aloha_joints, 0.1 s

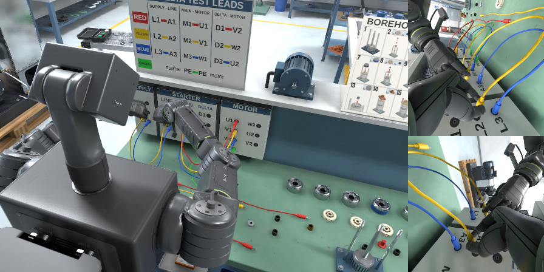R joints 68 -6 -65 51 55 -43 -54, 666 156 164, 64 0 -77, -1 100 0, 3, tips 12 27 105, 14 49 106, 6 37 54, -8 35 48, -18 35 44. L joints 50 42 -37 73 87 -59 -95, 664 258 165, 64 0 -77, -1 100 0, 3, tips 12 -28 104, 13 -50 106, 6 -38 55, -8 -35 49, -18 -34 44. Torso joints 802. Base. Camera -260 -311 889, 75 25 -61, 33 -94 2
[0.879, 0.727, -0.647, 1.281, 1.514, -1.030, -1.652, 0.03, 0.012, -0.028, 0.104, 0.013, -0.050, 0.106, 0.006, -0.038, 0.055, -0.008, -0.035, 0.049, -0.018, -0.034, 0.044, 1.180, -0.105, -1.129, 0.891, 0.957, -0.754, -0.943, 0.04, 0.012, 0.027, 0.105, 0.014, 0.049, 0.106, 0.006, 0.037, 0.054, -0.008, 0.035, 0.048, -0.018, 0.035, 0.044, 0.802, 0.000, 0.000, 0.000]

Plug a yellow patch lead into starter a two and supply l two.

[0.879, 0.727, -0.647, 1.281, 1.514, -1.030, -1.651, 0.00, 0.013, -0.034, 0.102, 0.014, -0.044, 0.104, 0.006, -0.037, 0.056, -0.008, -0.035, 0.050, -0.018, -0.034, 0.045, 1.181, -0.107, -1.128, 0.888, 0.957, -0.753, -0.943, 0.00, 0.014, 0.034, 0.103, 0.015, 0.042, 0.104, 0.006, 0.037, 0.055, -0.008, 0.035, 0.049, -0.017, 0.034, 0.045, 0.802, 0.000, 0.000, 0.000]
